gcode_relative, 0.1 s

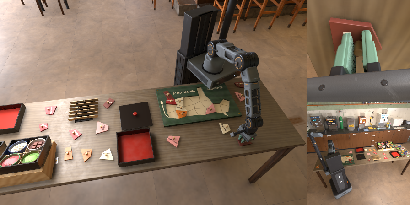R 573 -155 12, 0 0 -100, -100 8 0, 13. Base. Camera 843 -962 1148, -55 32 -77, 51 86 0

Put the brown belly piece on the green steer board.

G91 G1 X0.0 Y0.0 Z0.0 A0.0 B0.0 C0.0 S0.0
